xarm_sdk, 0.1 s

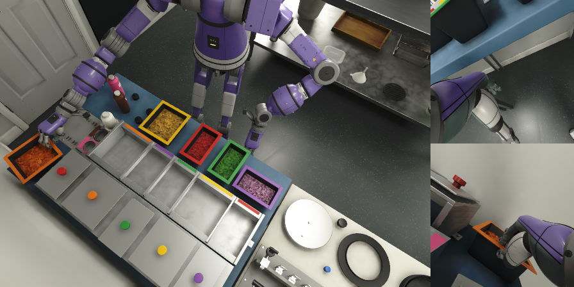R 642 -513 907, 53 -16 -83, 79 -24 56, 0, tips 17 43 121, 22 55 124, 6 53 124, -10 40 61. L 273 279 750, -25 0 -97, -97 1 25, 96, tips 15 12 123, 21 -106 124, 4 -106 125, -13 -107 122. Base. Camera 882 268 1894, -43 -12 -89, -32 95 3
right.set_servo_cartesian([641.7, -512.6, 907.1, 146.0, 0.0, 73.1])
right.set_gripper_position(0)
right.move_thumb(16.6, 43.2, 120.7)
right.move_index(22.4, 55.3, 123.5)
right.move_middle(5.8, 52.6, 123.9)
right.move_ring(-10.3, 40.2, 60.6)
left.set_servo_cartesian([273.4, 278.9, 750.4, 165.7, -0.1, -90.3])
left.set_gripper_position(850)
left.move_thumb(15.1, 12.0, 123.1)
left.move_index(21.1, -105.7, 124.2)
left.move_middle(4.0, -106.2, 125.3)
left.move_ring(-12.5, -106.9, 121.5)
base.move(0.0, 0.0, 0.0)

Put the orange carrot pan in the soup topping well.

right.set_servo_cartesian([641.5, -512.6, 907.4, 146.0, -0.1, 73.0])
right.move_thumb(23.8, 85.9, 87.3)
right.move_index(18.8, 30.7, 110.0)
right.move_middle(3.6, 25.2, 104.0)
right.move_ring(-10.3, 41.2, 57.6)
left.set_servo_cartesian([273.2, 278.9, 750.3, 165.7, -0.1, -90.3])
base.move(0.0, 0.1, 0.0)
